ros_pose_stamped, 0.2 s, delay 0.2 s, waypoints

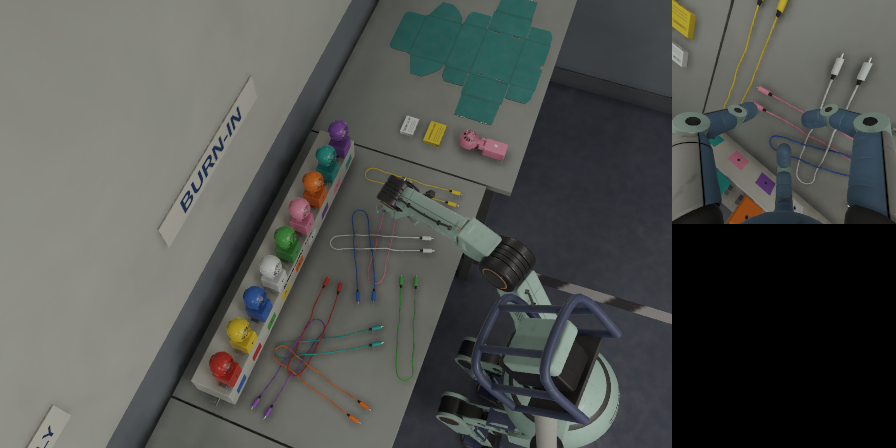R 492 -248 130, 2 -38 -92, -2 92 -38, 51, tips 0 -41 143, 25 15 133, -26 15 133. Base. Camera 211 709 1868, 22 -42 -88, -92 -40 -4
pose: {position: {x: 0.4917, y: -0.2480, z: 0.1298}, orientation: {x: -0.014, y: 0.981, z: -0.195, w: 0.009}}
gripper: {position: 0.0506}
thumb: {thumb_x: 0.0000, thumb_y: -0.0411, thumb_z: 0.1428}
index: {index_x: 0.0255, index_y: 0.0147, index_z: 0.1332}
middle: {middle_x: -0.0255, middle_y: 0.0146, middle_z: 0.1332}
base: {forward: 0.0000, left: 0.0000, turn_left: 0.000}

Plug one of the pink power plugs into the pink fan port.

pose: {position: {x: 0.5220, y: -0.2677, z: 0.0998}, orientation: {x: -0.022, y: 0.973, z: -0.228, w: 0.013}}
gripper: {position: 0.0287}
thumb: {thumb_x: 0.0000, thumb_y: -0.0256, thumb_z: 0.1331}
index: {index_x: 0.0167, index_y: 0.0102, index_z: 0.1328}
middle: {middle_x: -0.0167, middle_y: 0.0101, middle_z: 0.1328}
base: {forward: 0.0001, left: 0.0004, turn_left: -0.001}
